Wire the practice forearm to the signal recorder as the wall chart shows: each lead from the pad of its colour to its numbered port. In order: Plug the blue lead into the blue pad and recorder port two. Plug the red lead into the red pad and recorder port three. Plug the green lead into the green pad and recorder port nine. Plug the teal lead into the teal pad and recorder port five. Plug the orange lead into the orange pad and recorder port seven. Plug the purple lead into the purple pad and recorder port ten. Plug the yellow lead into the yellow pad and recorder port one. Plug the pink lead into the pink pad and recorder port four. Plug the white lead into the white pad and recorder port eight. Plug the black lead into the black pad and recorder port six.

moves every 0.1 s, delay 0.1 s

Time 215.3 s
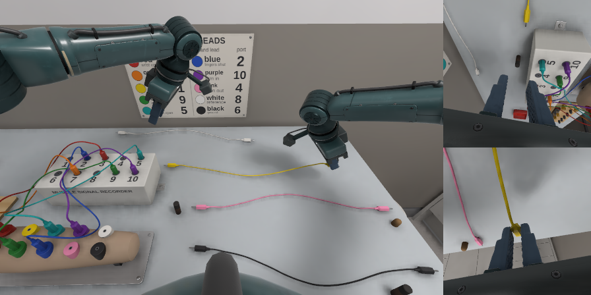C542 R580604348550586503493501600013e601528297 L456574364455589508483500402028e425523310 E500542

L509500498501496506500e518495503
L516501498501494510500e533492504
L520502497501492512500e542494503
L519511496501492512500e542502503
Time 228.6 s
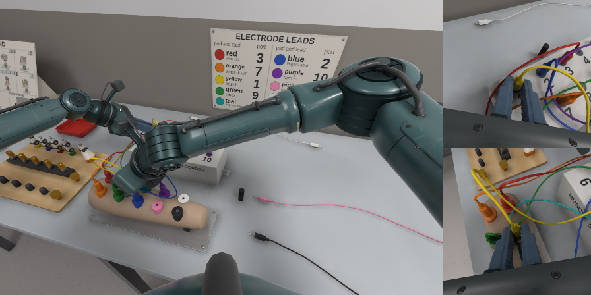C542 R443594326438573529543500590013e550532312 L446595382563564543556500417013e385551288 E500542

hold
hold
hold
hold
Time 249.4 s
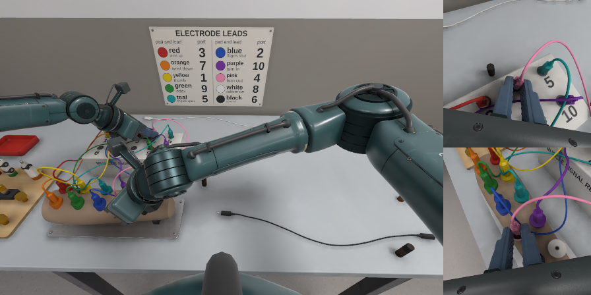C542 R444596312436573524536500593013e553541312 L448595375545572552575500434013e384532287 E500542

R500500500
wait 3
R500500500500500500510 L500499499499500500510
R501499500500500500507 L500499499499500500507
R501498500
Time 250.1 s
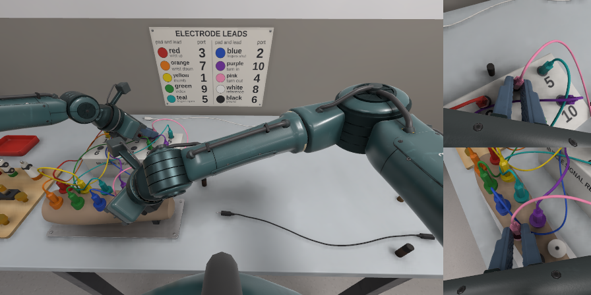C542 R444596312436573525536500593020e553541312 L448595375545573551575500434020e384532288 E500542

hold
hold
hold
R500501500
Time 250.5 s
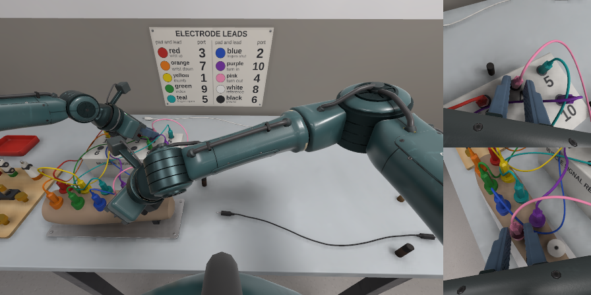C542 R445596312436573525536500593020e553541312 L448595375545573551575500434020e384532288 E500542

R501499500 L500499500
R502496500 L499496499
R505488499 L497488496
R507479497 L495480494
R509471499500500499500 L495473495500501501500
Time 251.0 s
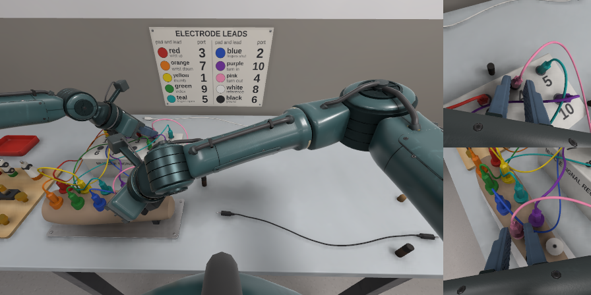C542 R446593312436573524536500593020e554539312 L447592374545573551575500434020e383531286 E500542

R511467501499499498508 L497470496498502502508
R517473507498498495500 L500475499496505504500
R524481513497497492500 L503482502494509506500
R530489519497496489500 L505490504492512508500
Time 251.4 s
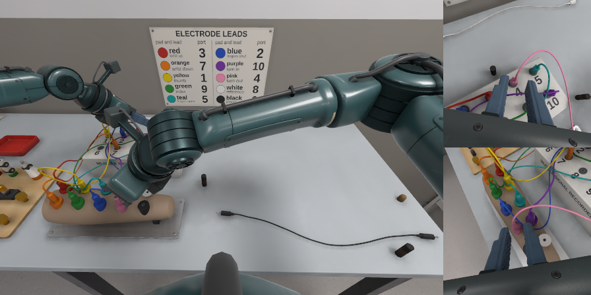C542 R451581313439576523535500594020e560530312 L446581373544576548573500431028e382527284 E500542

R534496521496496488500 L506496504491513509500
R536499521496496487500 L506499503491513510500e525491523
R536500520496495487500 L506499503492514511500
R536499520496495487500e512495497 L505498503493514511500
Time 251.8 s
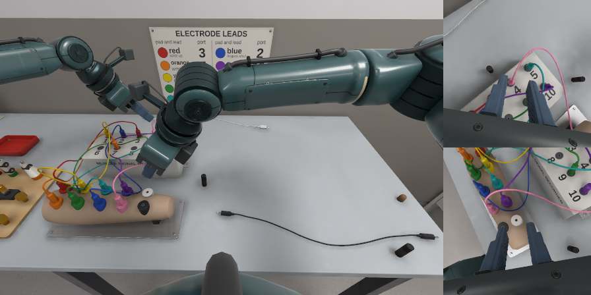C542 R466578321452587515529500596028e568525310 L448578374541587529558500419028e391524293 E500542

R536499521497495487500e509493497 L505499504493513512500
R536499521498495486500e507493497 L505498504494513512500
R537500521497496486500e504495498 L506498503495514512500
R536500521497496486500e503496498 L505499503496514513500
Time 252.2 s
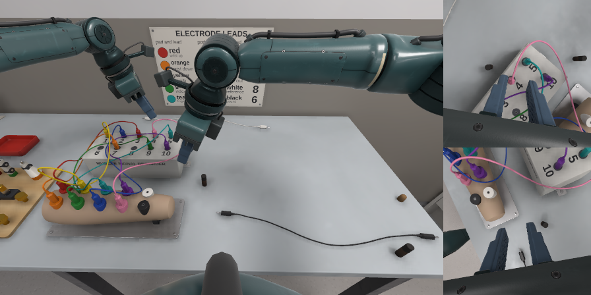C542 R482577330469595507522500598028e573523309 L451577376529595512540499408028e403522301 E500542

R537499522498495486500e500495499 L505499504496513514500
R536499521498495486500e499495499 L506499504496513513500
R536499521498496486500e499496499 L506498504497514513500
R535500520499496487500e498495499 L505499503498513513500
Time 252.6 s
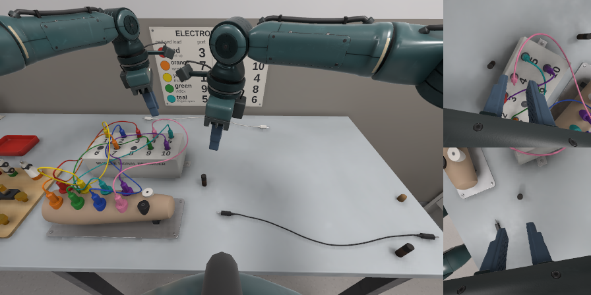C542 R498576340489599501515501599028e573521308 L453576377511599501520499402028e418520308 E500542

R536500520499495487500 L505499503499513514500
R536499520499495486500 L506498504500514514500
R536499521500496486500 L506498504500514514500
R536499521500496486500 L505499504501513513500
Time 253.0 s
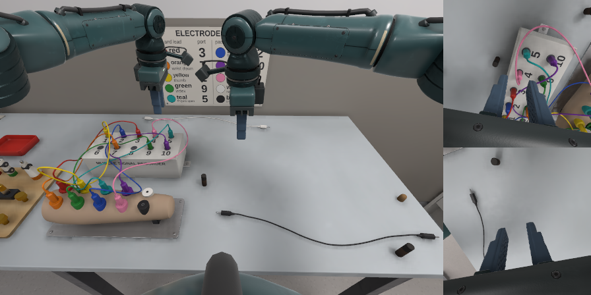C542 R514575348509600498508501600028e572519308 L456576378490599500499499400028e430520311 E500542

R536500521500495486500 L505499503501514513500
R536499521500495486500e494496500 L505498503502514513500
R537499521500495486500e494496500 L506498504503514513500
R536499521501495486500e495499501 L505499504504513513500
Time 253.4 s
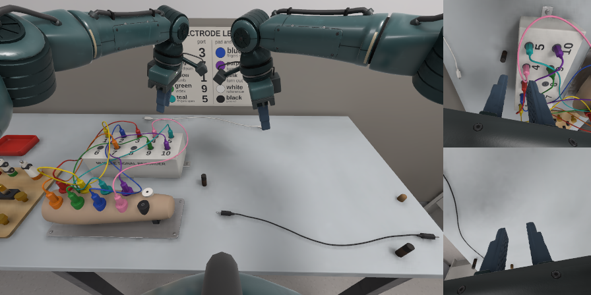C542 R530575358530595499501500600028e570518308 L458575380471595506478499402028e438519311 E500542

R536499521501495486500e495500501 L506499504504513513500
R536499520501496486500 L505498503505514513500
R536499521501496486500 L505499503506514512500
R536499521501495487500 L505498503506513511500e499496499
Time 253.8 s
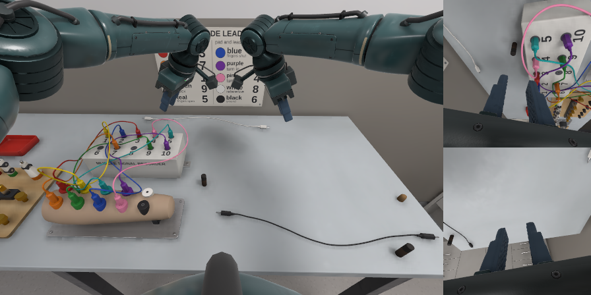C542 R546574367549587502495500600028e568519308 L461575381455587520459499409028e442517310 E500542

R535499520502495487500 L506499503506513511500e500496499
R535499520502495487500 L506499503507513511500
R532500518502495487500 L506499503507513510500
R524500514502497490500 L504499502505510507500e496499499
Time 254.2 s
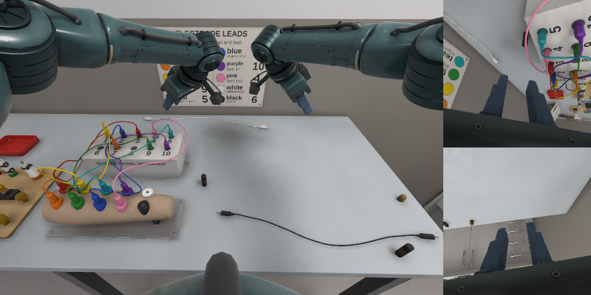C542 R562573376565576508488501599028e567521309 L463574383446575538441499419028e442514310 E500542

R516499510502498494500 L502499502504506504500e494503501
R508499505501498497500 L500500501502503502500
hold
hold
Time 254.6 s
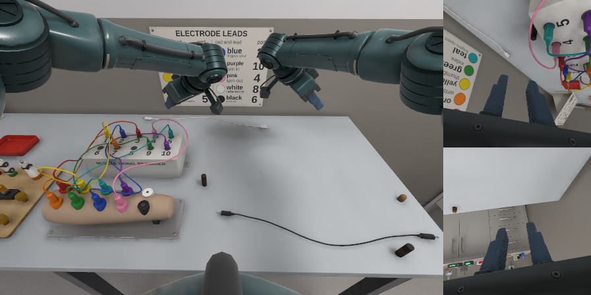C542 R570573380572568512484500599028e568522310 L465574384446568549433499426028e441514310 E500542

L500500500
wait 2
B501501500
B504505500
B509511499
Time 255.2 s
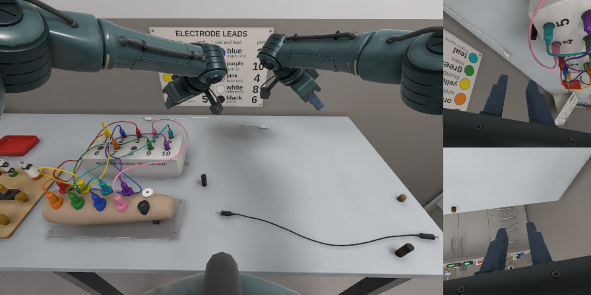C542 R570573380572568512483500599028e568522310 L464574384446568549433499426028e441514310 E500542

R499500501 B514518499
B519523499
B523527499
B525531498
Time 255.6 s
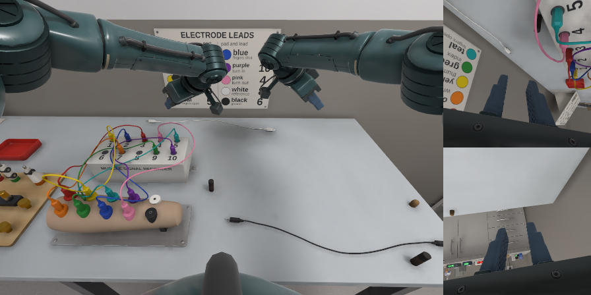C542 R570573380572568512483500599028e568522310 L464574384446568549433499426028e441514310 E500542

B527533498
B528534499
B527534499
B525531498
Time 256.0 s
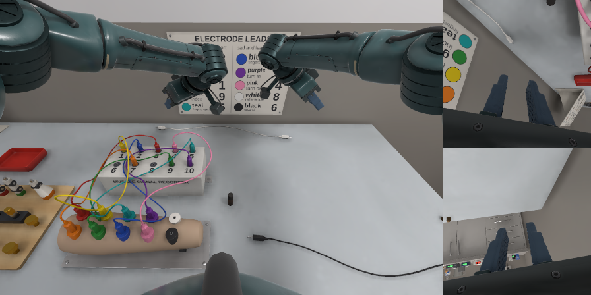C542 R570573380572568512483500599028e568522310 L465574384446568549433499426028e441514310 E500542

B523528498
B519524499
B515519499
B511513500
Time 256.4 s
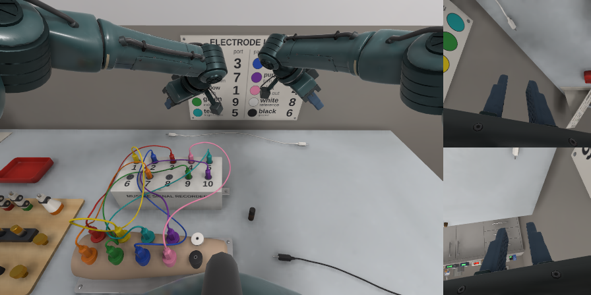C542 R570573380572568512483500599028e568522309 L465574383446569548433499426028e441514309 E500542

B505506500
hold
hold
hold
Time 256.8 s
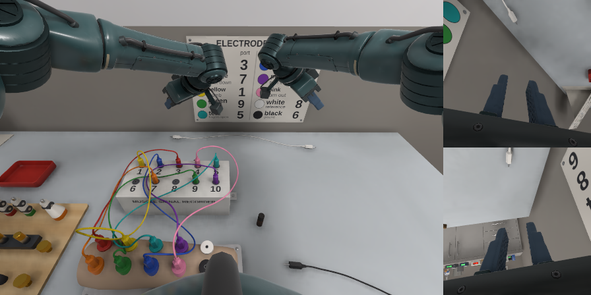C542 R570573380572568512484500599028e568522309 L465574384446569548433499426028e441514309 E500542

hold
hold
hold
R500508500
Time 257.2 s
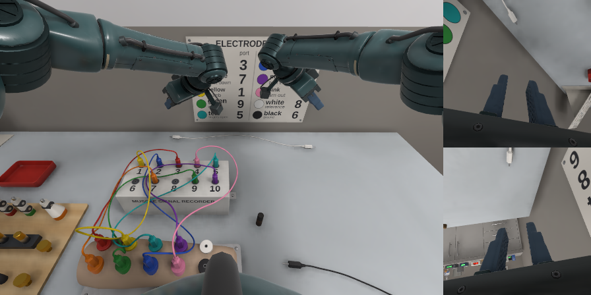C542 R570573380572568512483500599028e568522310 L464574384446568548433499426028e441514310 E500542

R501518501
R502532501
R502543501
R502551501
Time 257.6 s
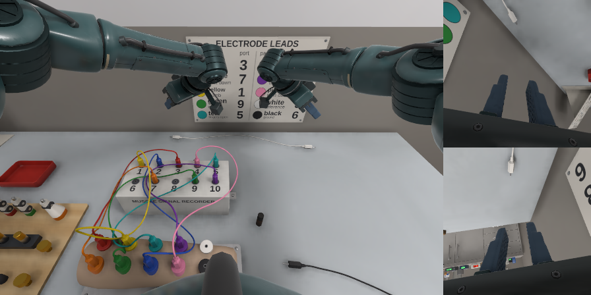C542 R570583381572568512483500599028e568527310 L465574384446568548433499426028e441514310 E500542

R502553501
R502547501
R502539501500500500500
R501527501
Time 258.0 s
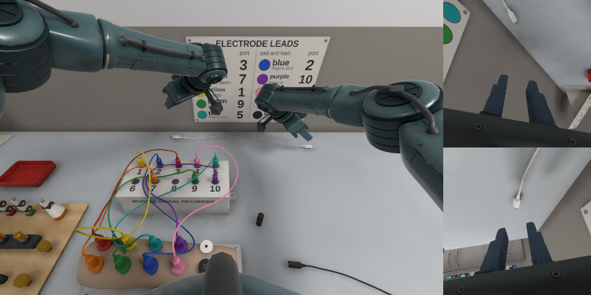C542 R571605381572568512484500599028e565540312 L465574384446569548433499426028e441514310 E500542

R500516500
R500507499
hold
R500500500
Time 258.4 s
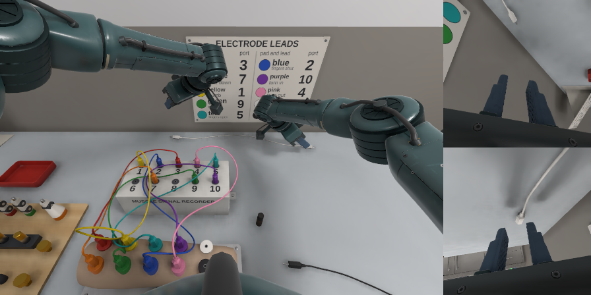C542 R571611381572568512483500599028e563546312 L464574384446568548433499426028e441514310 E500542

hold
R500500501500500500497
R504502502500499500500
R508505504500498500500
R511508505500498500500
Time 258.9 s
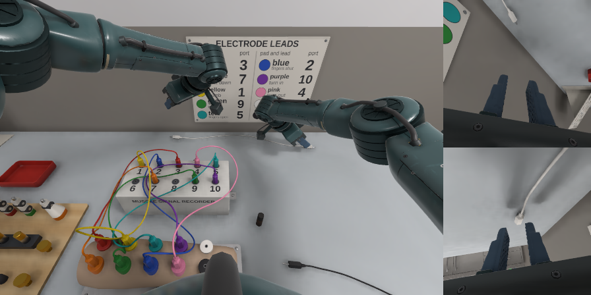C542 R572611382572568513482500598025e563547312 L465574384446569548433499426028e441514310 E500542

R512510504500498500500
R510510503
R508509502
R504507501
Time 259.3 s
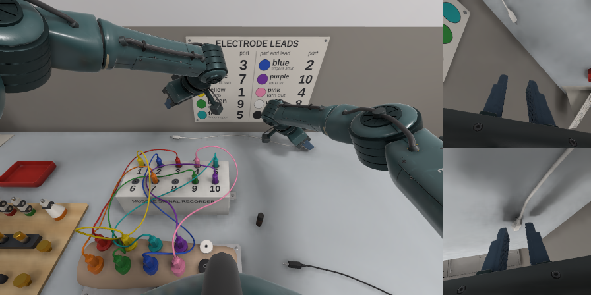C542 R577615384572568514480500598025e564549311 L464574384446568548433499426028e441514310 E500542

R501504500
R500502500
hold
hold
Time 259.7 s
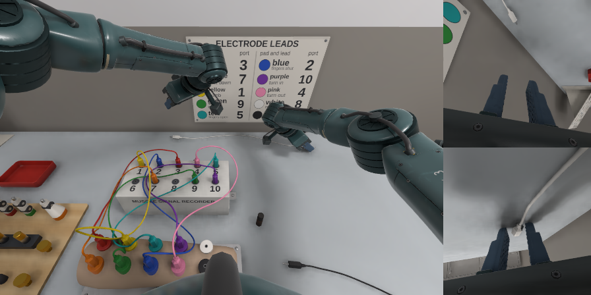C542 R578617384572568515480500598025e564551311 L464574384446568548433499426028e441514310 E500542

R500500500500500500475
hold
hold
hold
hold
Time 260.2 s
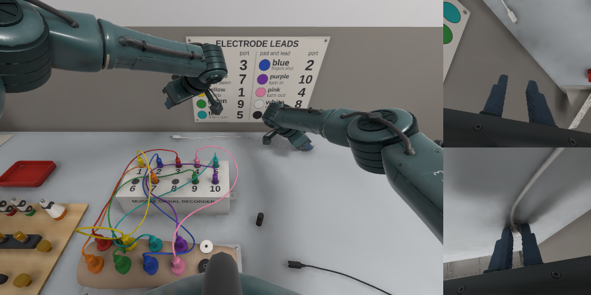C542 R578617384572568515480500598013e564551311 L464574384446568548433499426028e441514310 E500542

hold
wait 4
R500500499
hold
hold
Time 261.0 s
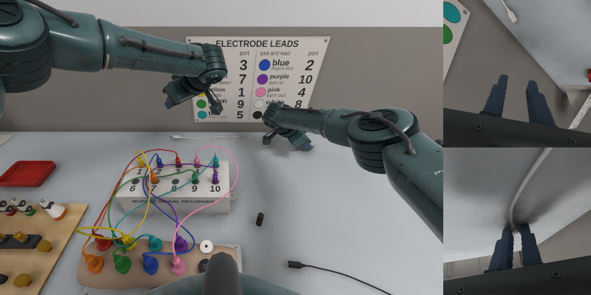C542 R577617384572568515480500598013e564551311 L464574384446568548433499426028e441514310 E500542

hold
R500495500
R500489500
R500480500
R499475499
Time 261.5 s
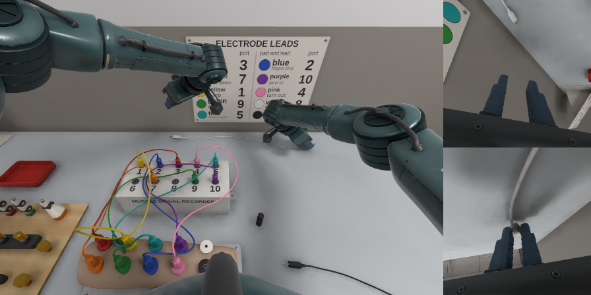C542 R578614384572568515480500598013e565549311 L464574384446568548433499426028e441514310 E500542

R499475493500502501500
R498480485500505502500
R497488475499508503500
R496495467499510504500e519486496
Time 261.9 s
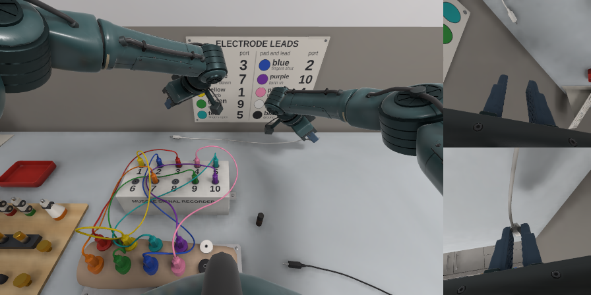C542 R577604379571570511485499599013e571541311 L464574384446568548433499426028e441514310 E500542

R495499463499512505500e521488494
R495500460499512506500e522490494
R495501460499512506500
R495501460500513505500
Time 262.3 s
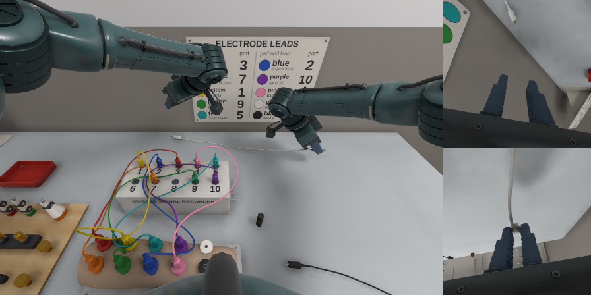C542 R575604362566575499501500600013e581535308 L464574384446569548433499426028e441514310 E500542

R495501460500513505500
R495500461500512505500
R495500461500512505500
R495501460500513505500e521496488
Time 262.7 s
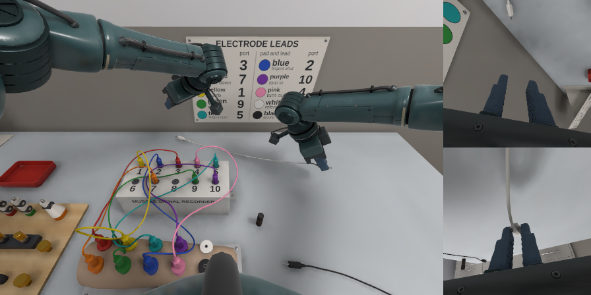C542 R573604345559580489519499598013e591534304 L464574384446569548433499426028e441514310 E500542

R495501460501513505500
R495501460501513505500
R496501462501512505500
R496501466501511505500
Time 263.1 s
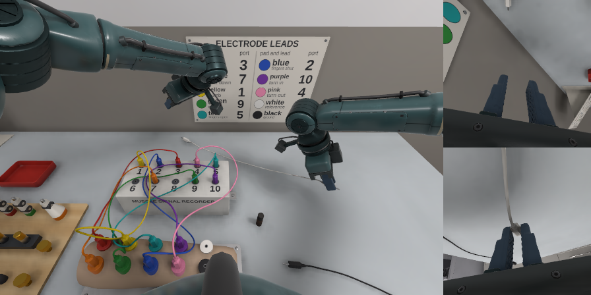C542 R571604328550584481537499593013e601533298 L464574384446569548433499426028e441514310 E500542

R497501474500508503500
R498501483500505502500
R499500492
R499500498
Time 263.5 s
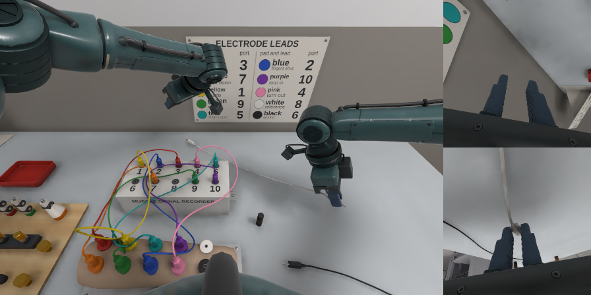C542 R570604318545586477546500589013e607534293 L464574384446569548433499426028e441514310 E500542

hold
hold
hold
L507500501
L515501503
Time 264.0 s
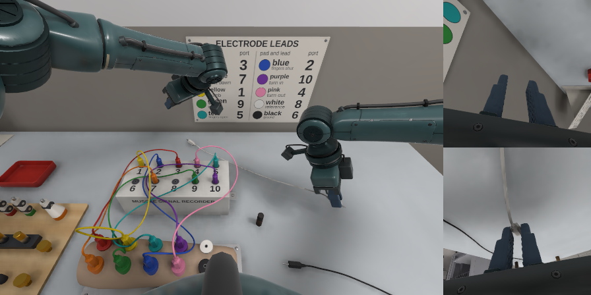C542 R569604318544586477546500589013e607534293 L465574384446568548433499426028e441514310 E500542

L524505505
L528512505501500500500
L523524503
L516534500
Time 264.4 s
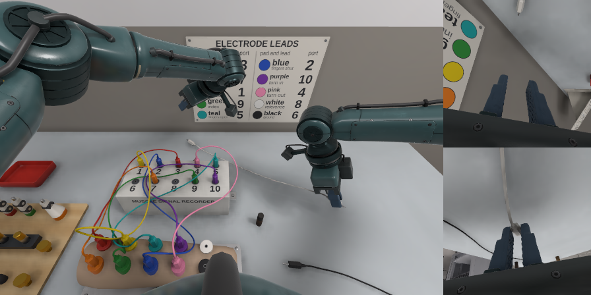C542 R569604318544586477546500589013e607534293 L475578385446568549433499426028e450519311 E500542

L510541499
L505544498
L502541497
L501534498e501526502
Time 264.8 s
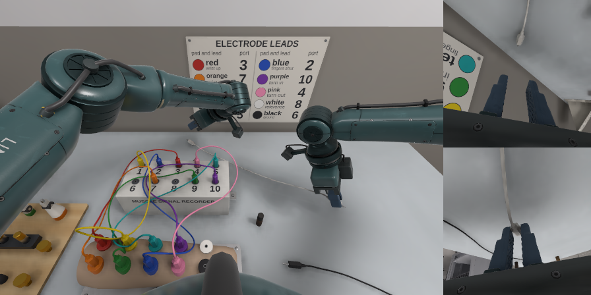C542 R569604318544587477546500589013e607534293 L479596385445568549433499426028e455530312 E500542

L502523499e498523501
L500513500
L500506500
hold
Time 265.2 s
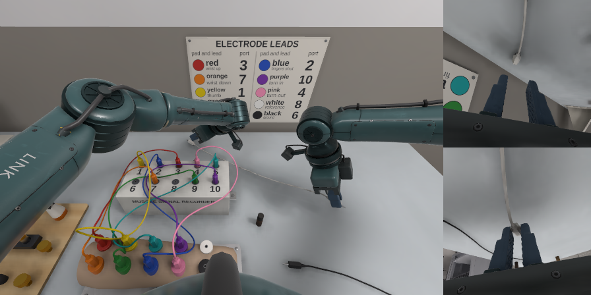C542 R569605318544586477546500589013e607534293 L479605384445568549433499426028e456540313 E500542

hold
hold
L500505503500500499500
L498510507500500499494
L495515509
